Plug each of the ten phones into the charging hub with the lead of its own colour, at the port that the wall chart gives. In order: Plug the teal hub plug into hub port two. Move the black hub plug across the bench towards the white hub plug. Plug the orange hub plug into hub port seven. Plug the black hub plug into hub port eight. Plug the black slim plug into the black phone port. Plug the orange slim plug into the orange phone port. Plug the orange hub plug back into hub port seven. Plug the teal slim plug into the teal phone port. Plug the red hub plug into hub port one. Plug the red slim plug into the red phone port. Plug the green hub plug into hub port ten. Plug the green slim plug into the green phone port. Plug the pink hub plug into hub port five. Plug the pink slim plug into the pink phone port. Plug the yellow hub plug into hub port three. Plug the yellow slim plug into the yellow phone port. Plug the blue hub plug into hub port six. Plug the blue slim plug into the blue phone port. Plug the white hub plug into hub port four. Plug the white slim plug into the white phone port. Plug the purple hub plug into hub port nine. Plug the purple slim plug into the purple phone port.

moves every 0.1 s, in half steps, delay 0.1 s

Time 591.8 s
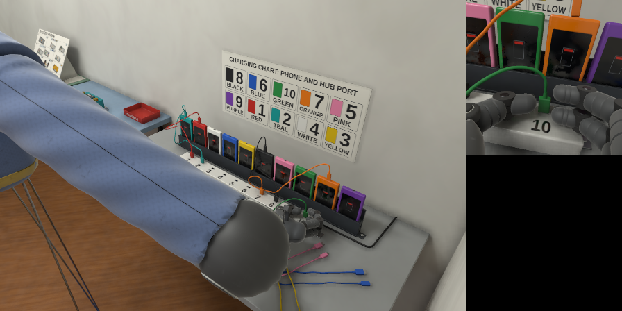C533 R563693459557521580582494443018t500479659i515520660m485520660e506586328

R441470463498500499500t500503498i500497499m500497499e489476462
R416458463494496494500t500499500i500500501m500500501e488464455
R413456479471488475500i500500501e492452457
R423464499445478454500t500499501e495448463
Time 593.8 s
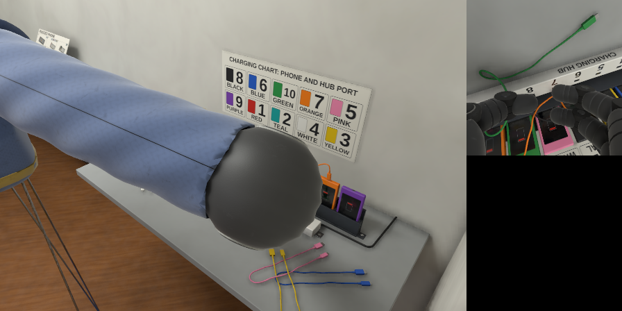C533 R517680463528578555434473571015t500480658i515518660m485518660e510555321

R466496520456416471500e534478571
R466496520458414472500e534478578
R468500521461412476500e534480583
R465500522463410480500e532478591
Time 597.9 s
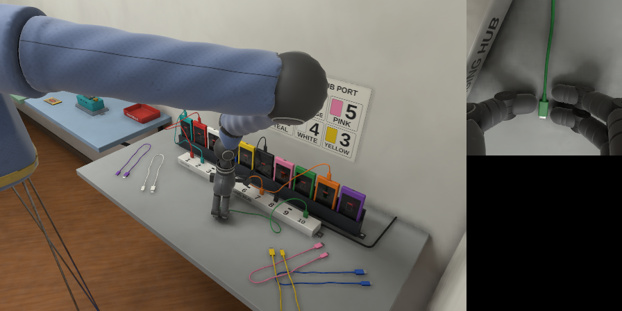C533 R495706476495600508481506402015t500480658i515518660m485518660e526556386

hold
hold
hold
hold
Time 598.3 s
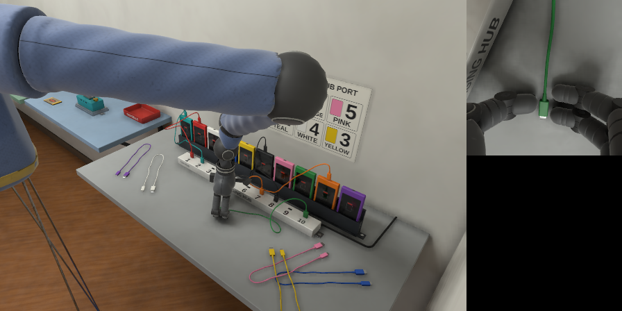C533 R495706477495600507481506402015t500480658i515518660m485518660e526556386

hold
Rt500505500i500495500m500496500
R497498501
Ri500495500m500496501
Rt500503500i500495500m500496500
Rt500503500i500495500m500495500
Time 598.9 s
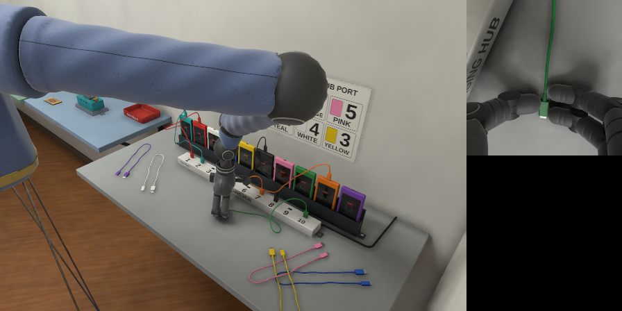C533 R495706477495600508481507402007t500485658i515514660m485515660e526556386

Rt500498500i500495500m500501500
Rt500501499i500499499m500498499
Rt500503498i500498498m500496498
hold
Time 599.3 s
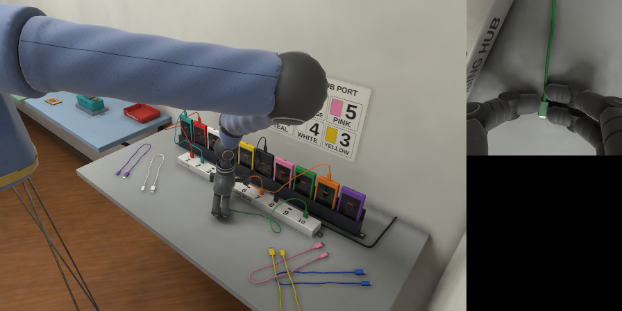C533 R495706477495600508481507402004t500485658i515510661m485514660e526556386

Rm500497499
Ri500497499
Rt500504498i500497498m500496498
Rt500505498
hold
Ri500496498m500495498
Rt500506497i500495497
hold
Rt500507496i500494497m500493497
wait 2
Rt500508495i500494496m500492496
Rt500509495
R497496501t500508496i500495497m500493497
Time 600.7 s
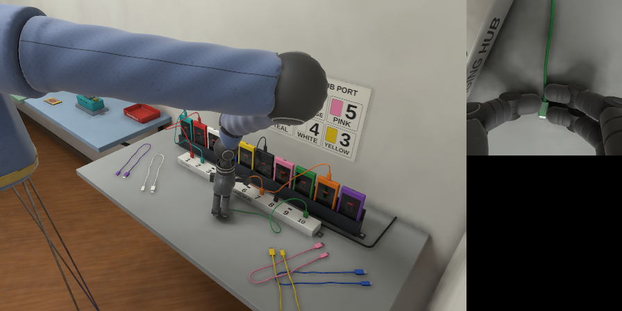C533 R495706477495600508481507402003t500486658i515509660m485513660e526556386

R497492501
Ri500494497
R498494499m500492496
hold
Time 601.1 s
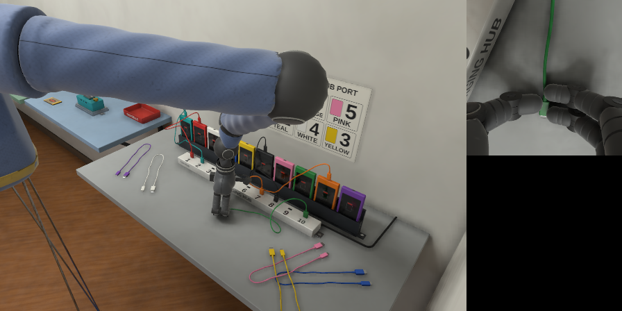C533 R495705477495600508481507402002t500486658i515509660m485514661e526556386

hold
Rt500508495m500491495
hold
Rt500505497i500498498m500494497
Rt500498499i500505499m500501498
Rt500493500i500510500m500505499
Rt500492501i500511501m500506500
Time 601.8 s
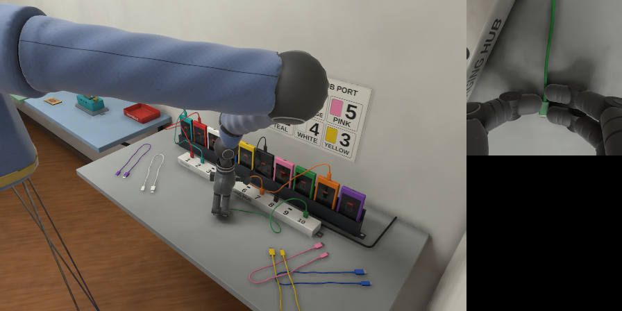C533 R495705477495600508481507402004t500486658i515511659m485514660e526556386

Rt500494501i500507501
Rt500498500
Rm500501500
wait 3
R496474500
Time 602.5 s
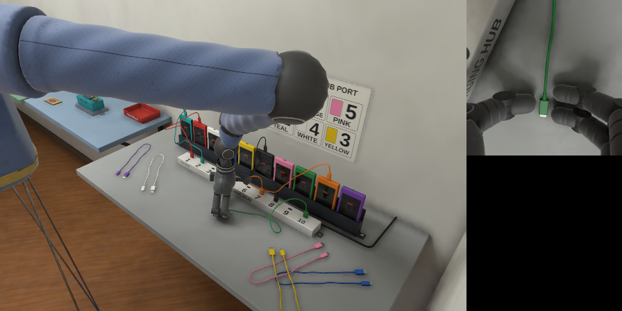C533 R496705477495600508481507402018t500479658i515519660m485520660e526556386

R490450501
R482428504
R473424503
R472436505e503468495
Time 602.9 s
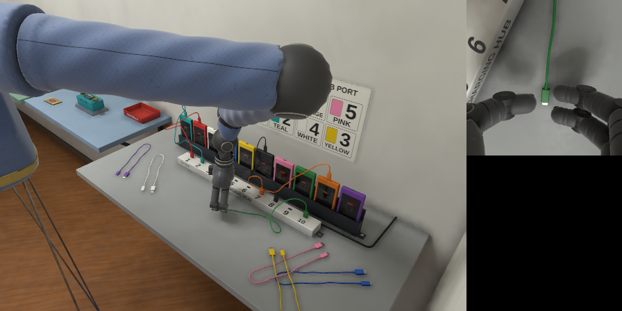C533 R494697477495600508481507402018t500479658i515519660m485520660e527552384

R477460504e502480501
R487482502e501490503
R495494502
hold
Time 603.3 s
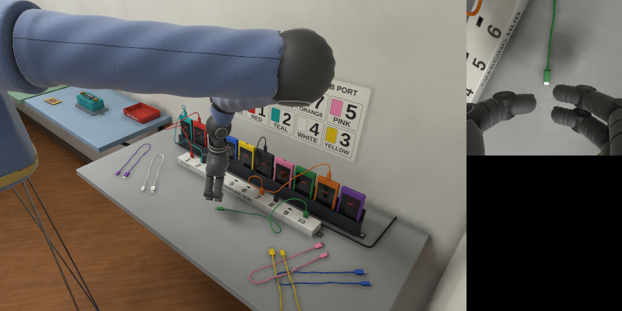C533 R490688478495600508481507402018t500479658i515519660m485520660e527547384

hold
R504506497i500499500m500499500
R509518496501500503500t500503499i500498499m500498499
R515536497t500501500i500499500m500499500
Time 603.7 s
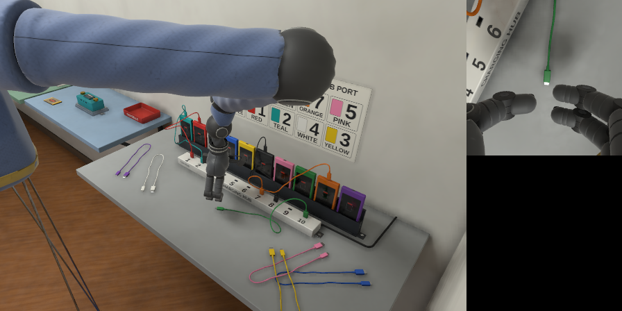C533 R491688478495600508481507402018t500479658i515519660m485520660e527547384

R520548497501500503500t500503499i500498499m500498499
R517550498502500501500t500500501i500500501m500499500
R508544498502500501500i500500501
R503530499i500501500
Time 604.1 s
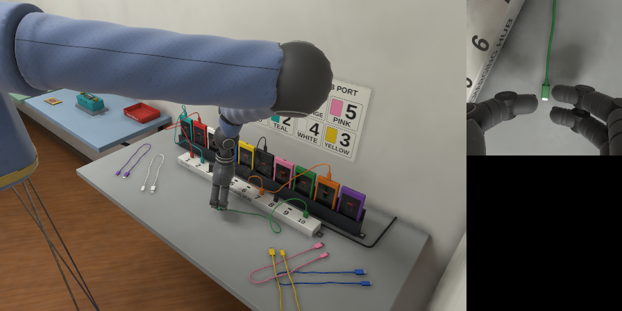C533 R495698477493599508481506402014t500481658i515518660m485518660e527552383

R498518499
R497506501
hold
hold
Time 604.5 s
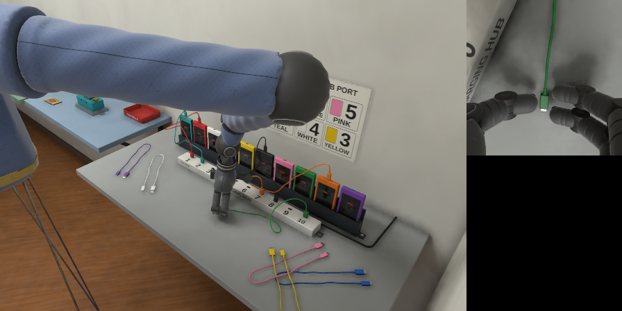C533 R495703477492599508481507402015t500481659i515518660m485518660e526556384

hold
R498500499
R498504499499498497500
R497506501
R497506501499498497500e499502513
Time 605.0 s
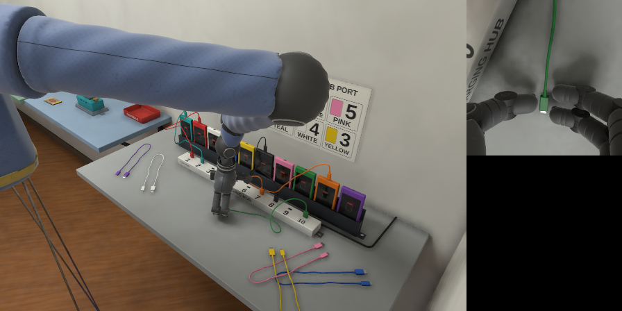C533 R495704477493599508482507402015t500481659i515519660m485518660e526556384

R497506501
R497506501
R498506499
R498506499
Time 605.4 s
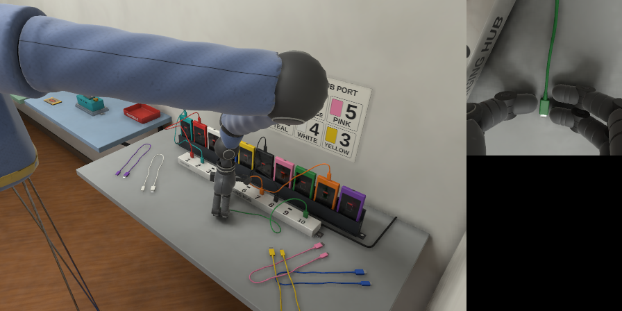C533 R495706477494600508483507402015t500481659i515519660m485518660e526556386

R497506501
R497496501i500500501
hold
hold
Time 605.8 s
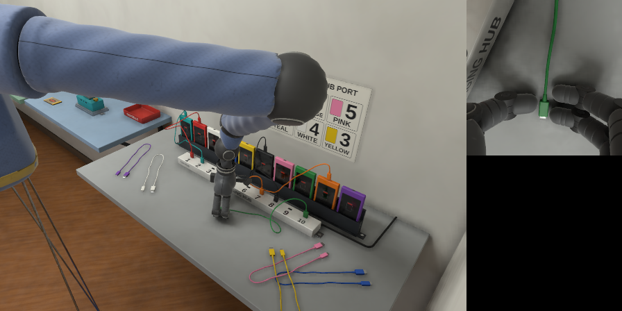C533 R496706477494600508483507402015t500481659i515519660m485518660e526557386

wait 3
Rt500503500i500497500m500497500
R496498500t500505500i500495500m500495500
R496500500t500505500
Rt500504500i500495500m500495500
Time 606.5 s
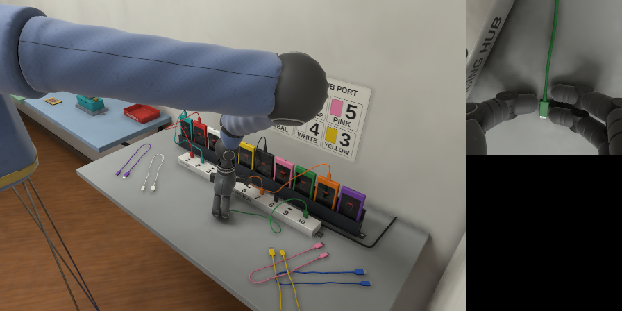C533 R495706477494600508483507402010t500483659i515516660m485515660e526557386

Rt500499500i500496500m500501500
Ri500496501m500501500
Ri500495501
Ri500495500
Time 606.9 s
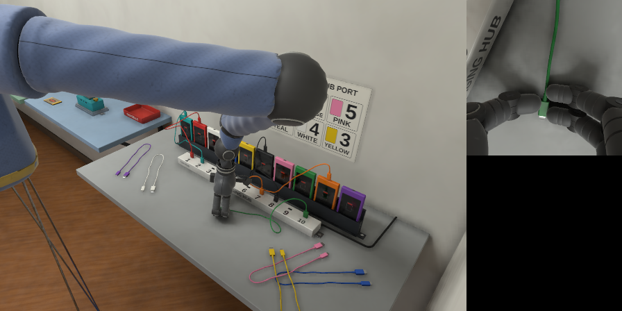C533 R495706477494600508483507402006t500484659i515511660m485514660e526557386

Ri500495500
Rt500501500i500499500
Rt500504498i500498499m500497499
Rt500508496i500495497m500494497
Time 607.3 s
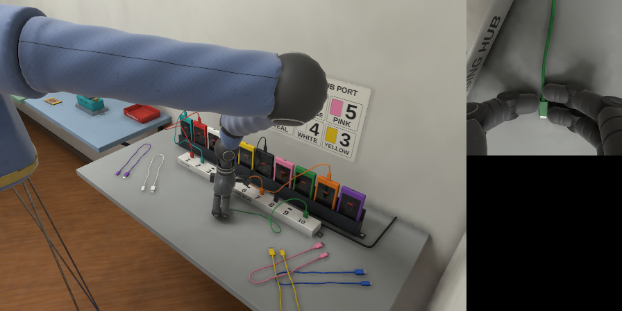C533 R495706477494600508483507402005t500483659i515507660m485515660e526557386

Rt500510494i500493495m500492496
Ri500493496
Rt500509496
hold
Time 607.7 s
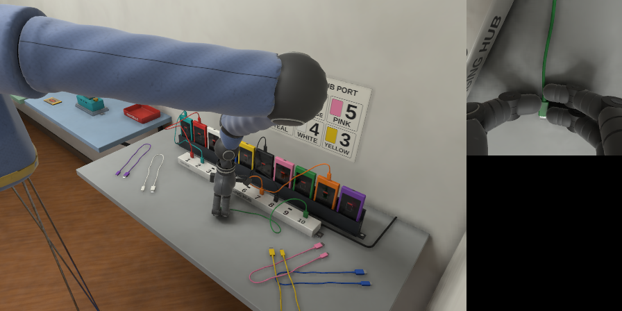C533 R495706477494600508483507402003t500485658i515508660m485513659e526557386

hold
hold
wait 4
R498482499t500510495i500491495m500492496
R503462499501500498500t500510494m500491496
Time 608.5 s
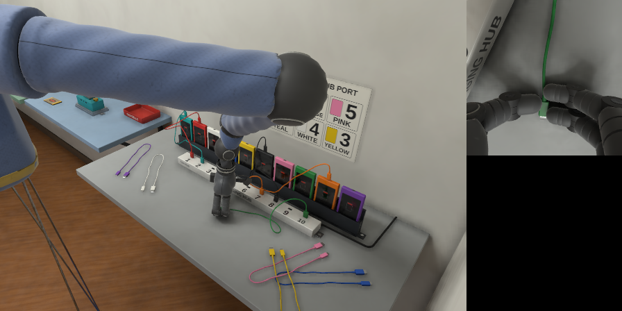C533 R495706477494600508483507402003t500486658i515508661m485514660e526557386

R518432496507502495500t500511494i500490494
R532414492516508493500
R540422490529530489500e491476381
R539444492539552487500e481500364
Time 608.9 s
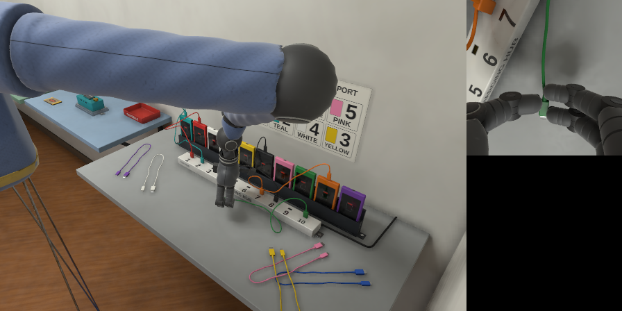C533 R501692476499599516478515404002t500486658i515508661m485514660e526551376

R535462490545568493500e471522358
R533470493547574501500e467526370
R531476497550574509500
R529478498551574515500
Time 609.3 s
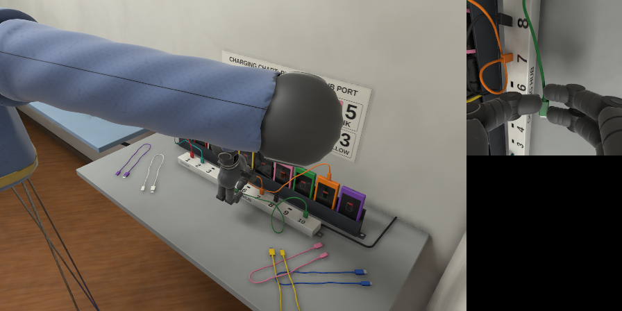C533 R509684475516590541438542433002t500486658i515508661m485514660e522552350

R528478495553574520500
R528480495555572524500
R527480497560568528500e466528433
R525482496561566534500
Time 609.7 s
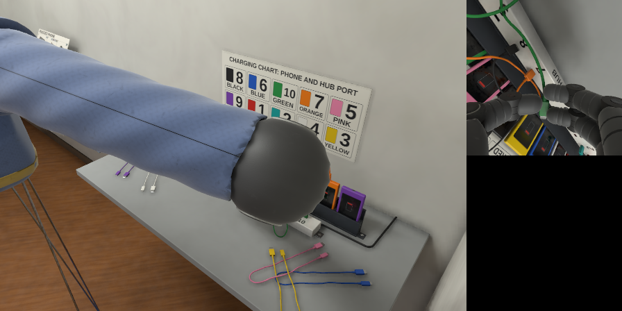C533 R516680475530575560411544490002t500486658i515508661m485514660e514559331

R527482497563562539500
R527484497564560542500
R528482499565556543500
R527484501568552547500e490538497
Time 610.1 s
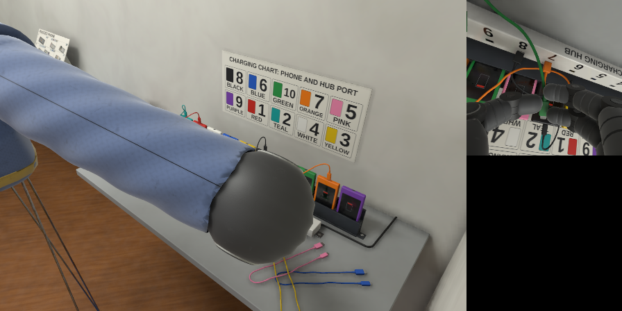C533 R522675475541556572411509544002t500486658i515508661m485514660e509564323

R527484501568548551500e494536503
R527482501568544554500e493538505
R529482502569540557500e492542507
R529482502571538558500e494540511
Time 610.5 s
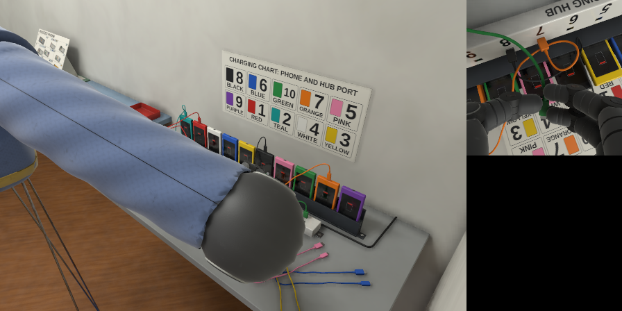C533 R529671475549538579437453562002t500486658i515508661m485514660e507571322

R529482502569534561500e495540513
R529480502571530562500e496534511
R530480503570528564500
R532478504569524565500
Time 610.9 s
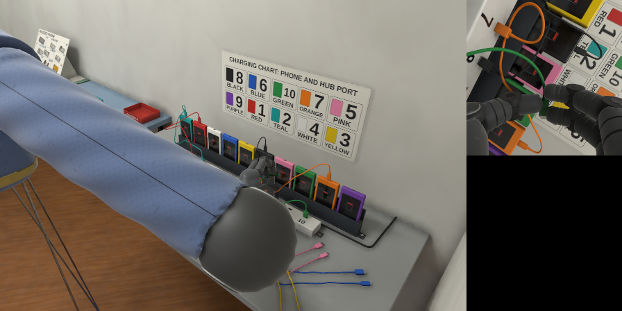C533 R536668476555521581482408536002t500486658i515508661m485514660e506578324

R532478504569520570500e495526509
R531476506568518572500e498518508
R533474507565518573500e499512506
R536476506562516573500e497508501
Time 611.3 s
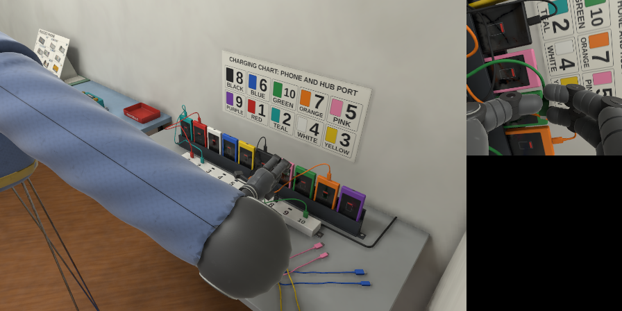C533 R543663477559511580534407488002t500486658i515508661m485514660e505583325

R536474506558514573500e499498497
R535474508553514573500e499492493
R538472510552516572500e501488494
R540472511552516572500e501488494
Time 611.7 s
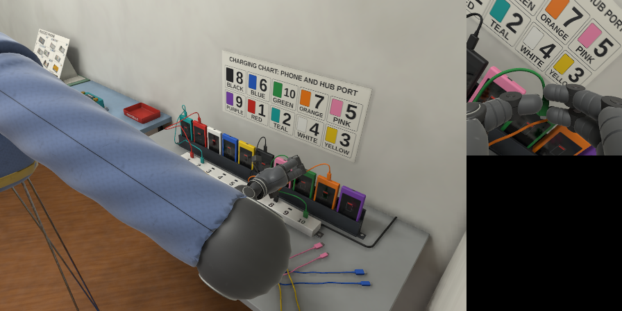C533 R552658478562511578570449451002t500486658i515508661m485514660e505583325

R542474514545514564500e503490499
R543480517535512549500e506490506
R536488518520508529500
R525498516507504513500
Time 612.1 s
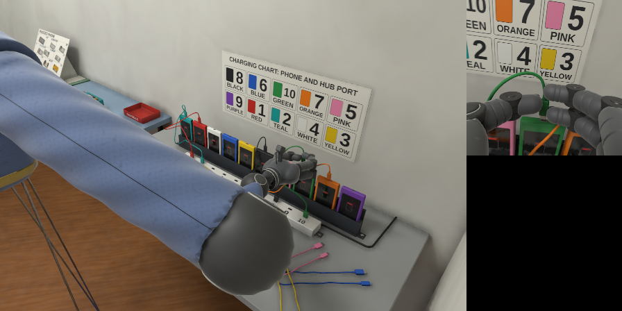C533 R561654481564514575576497436002t500486658i515508661m485514660e506581325

R512500511
hold
hold
hold
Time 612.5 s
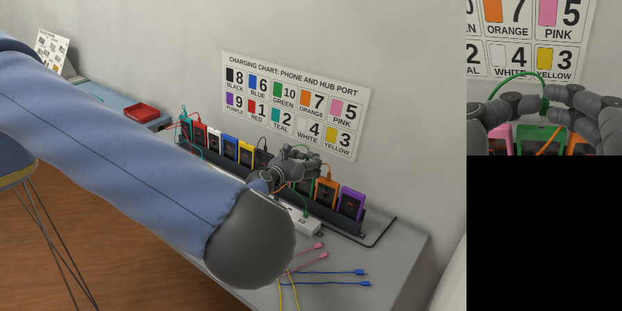C533 R564655483564515575576500435002t500486658i515508661m485514660e507581327

hold
hold
R496502500501498498500
R494506499504498497500
R495510497504498497500
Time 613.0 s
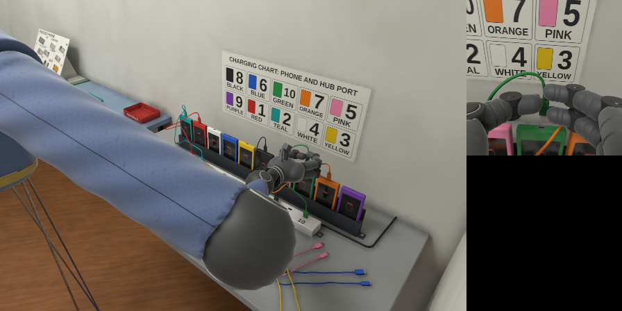C533 R564655483564515575576500435002t500486658i515508661m485514660e507581327

R496508500502498496500
R496508500502498496500
R496510500
R496508500
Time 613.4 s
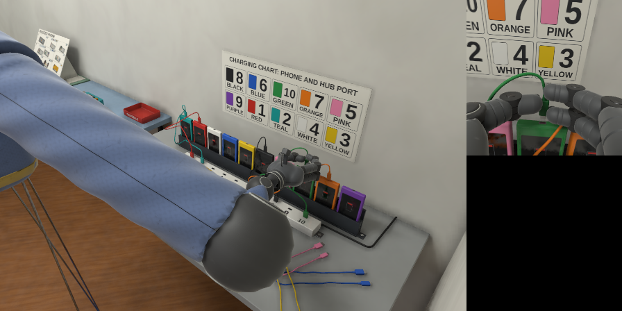C533 R564658483563512577577499436002t500486658i515508661m485514660e506584328

R496504503
R498502504
hold
R499500502
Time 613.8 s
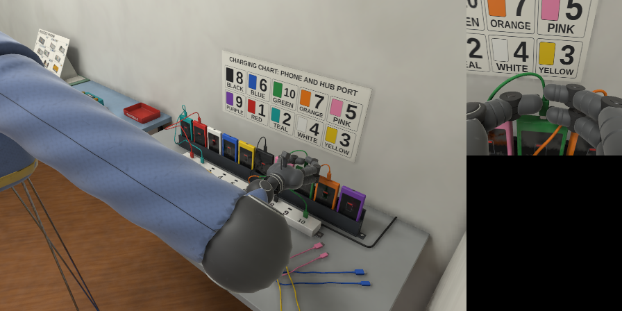C533 R564660483563512577577499437002t500486658i515508661m485514660e506585328

R501500503
R501500503
R499500502
R499500502
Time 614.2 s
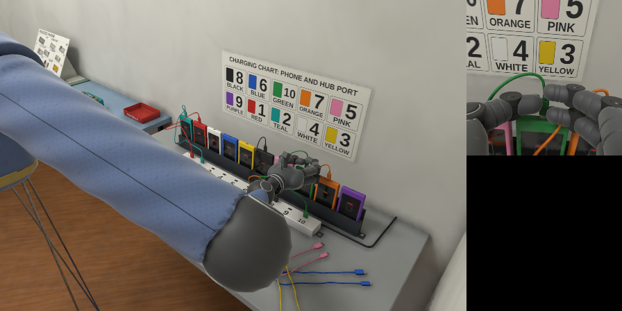C533 R564660484563512577577499437002t500486658i515508661m485514660e506586329

R499500502
R497496501
hold
hold
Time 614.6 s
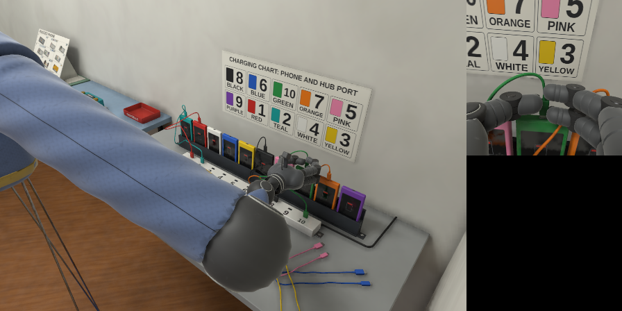C533 R564661484563512577577499436002t500486658i515508661m485514660e506586329

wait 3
R497498501t500514492i500487492m500488494
R499504502t500520487i500482488m500482490
R497512501t500521485i500481487m500481489
R497520501
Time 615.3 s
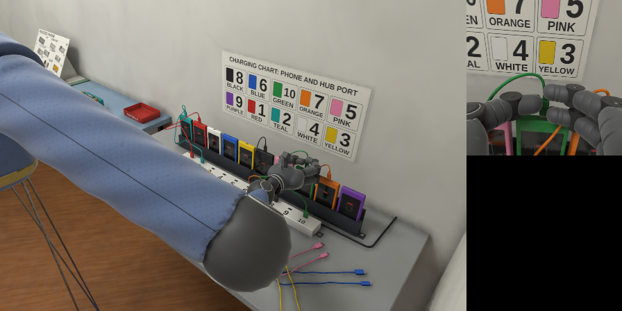C533 R564661484563512577577499437002t500486658i515508661m485514660e506586329

R498522499t500521485i500481487m500480489
R498518499503500504500
R498518499502500505500
R496518503491498500500
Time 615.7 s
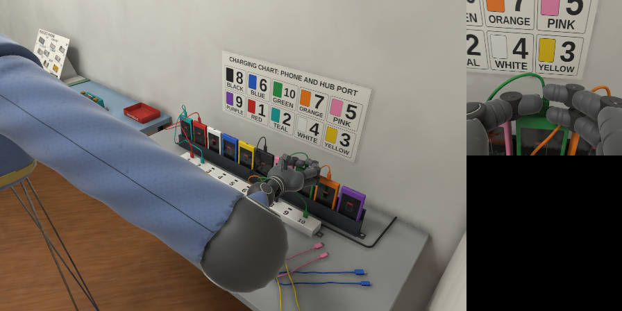C533 R565662484563511577577500436002t500486658i515507661m485514660e506587330

R493518505482498495500
R492518502487500495500
R491520500
hold
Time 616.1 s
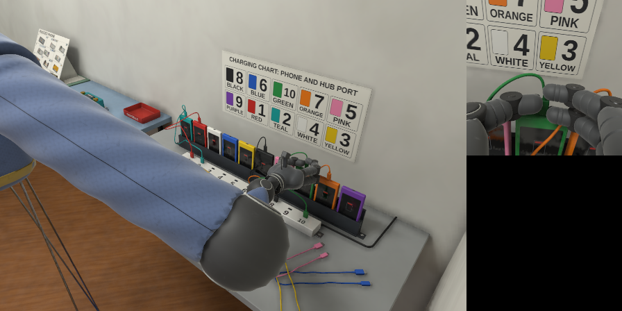C533 R564662484563515576577495437002t500486659i515508661m485514661e506586330

hold
R494510499m500481489
R494500499t500514490i500489491m500487492
R493498501t500501497i500503496m500498497
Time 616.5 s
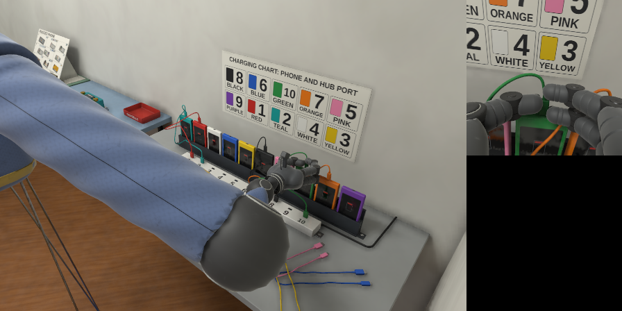C533 R564662484563515576577495437002t500487659i515508661m485514661e506586329

Rt500493500i500511499m500505500
Rt500492501i500513499m500506500
R494496499t500492502m500507501
Rt500497500i500504500m500505500
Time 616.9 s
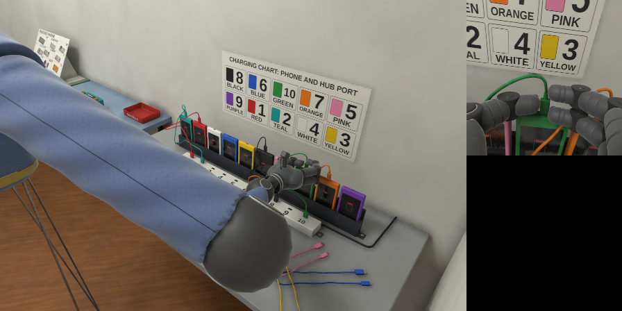C533 R564663484563516576577494437012t500482658i515516660m485517660e506586329

Rt500499500m500502500
Rm500499500
hold
hold
hold
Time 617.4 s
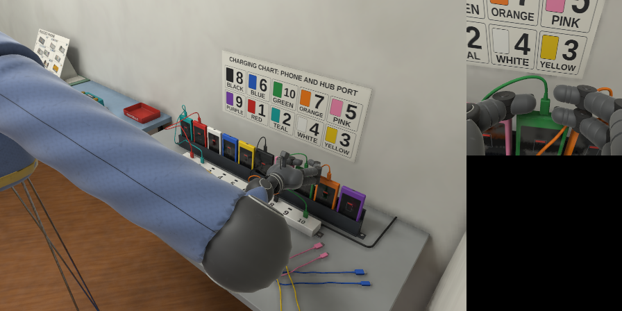C533 R564662484563516576577494437019t500479659i515520660m485520660e506585329

R486494488t500496500i500504500m500505500
R474492472t500487501i500513500m500513500
R453492444t500483505i500521510m500521509
R436496421496498498500t500481515i500521518m500521518e481468444
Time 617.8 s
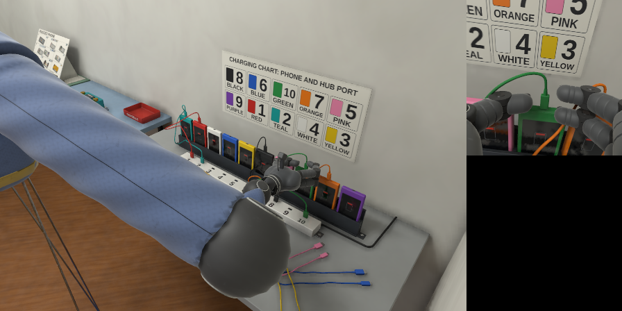C533 R561662480563516576577494437033t500471659i515527660m485527660e505584326

R428504403479492488500t500484516m500514515e477450430
R429514401460484478500i500507509m500507509e475434425
R437520411443476471500
R449518426432468467500m500501501
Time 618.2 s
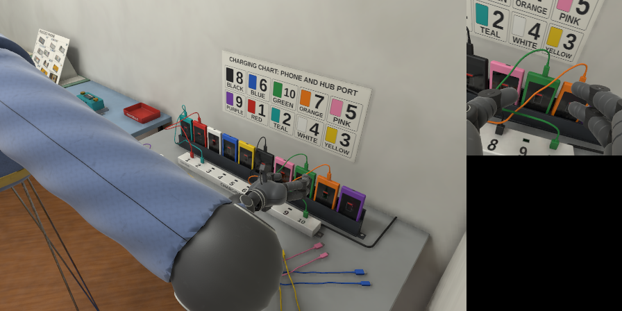C533 R546664461560524576580475446071t500452676i515546678m485546678e501575312

R459516438425462466500
R464514446426456468500
R466512449430450470500
R470512451431446471500
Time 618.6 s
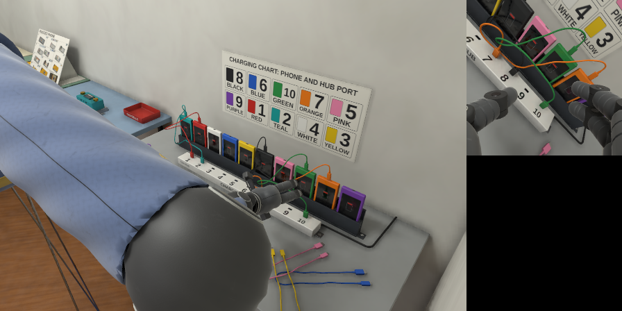C533 R538668448548549572578438491072t500452676i515546678m485546678e496559300

R472514452435440473500
R472514455437438477500
R473514458441434479500
R475512459444430481500
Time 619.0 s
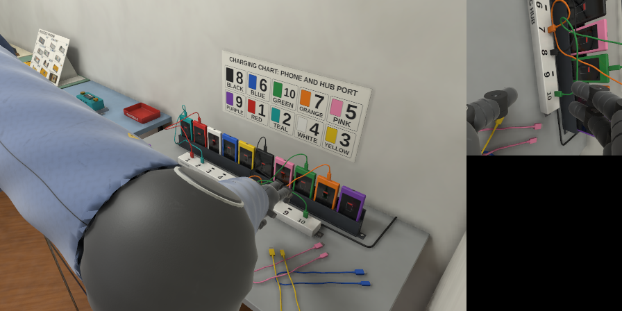C533 R532672438532572562555433549072t500452676i515546678m485546678e492550294

R473514458447426484500
R473516458451424489500
R473520458454420493500
R472524455456420496500
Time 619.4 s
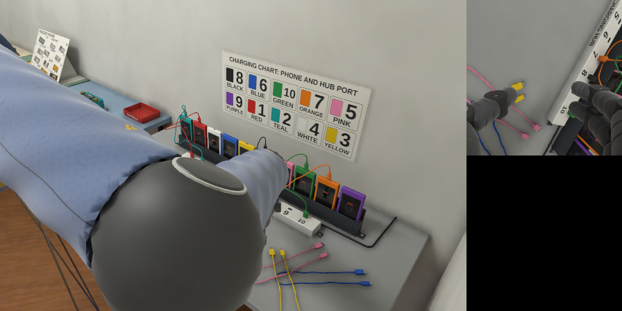C533 R526677429512588546510453588072t500452676i515546678m485546678e493549295

R470530456463422500500e536518550
R471540454468428505500
R474550460477446505500
R476556469484470505500
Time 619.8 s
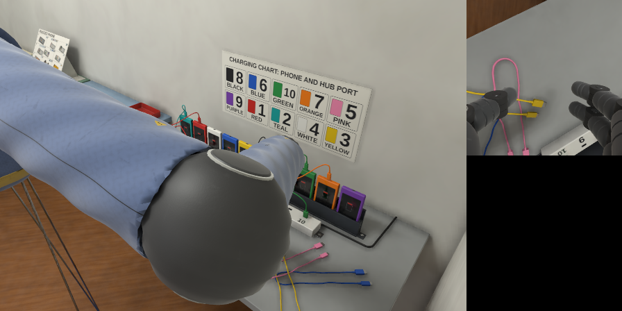C533 R520685419493597525462474589072t500452676i515546678m485546678e499552303

R484546480
R492528493496496500500
R496512498
R497502501
